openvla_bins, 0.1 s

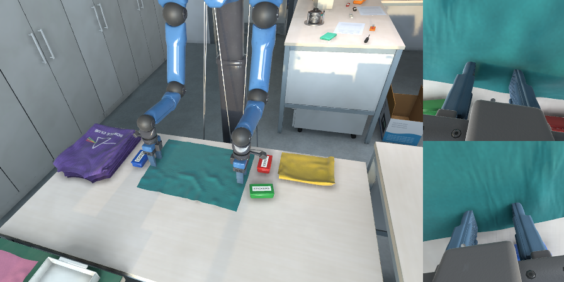R -269 93 1352, 8 77 63, -34 62 -71, 45. L 134 155 1220, 8 77 63, 34 -62 71, 44. Base. Camera 1713, -8 -77 -63

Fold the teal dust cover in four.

128 128 128 128 128 128 123 128 128 129 128 128 128 120 128 128 128
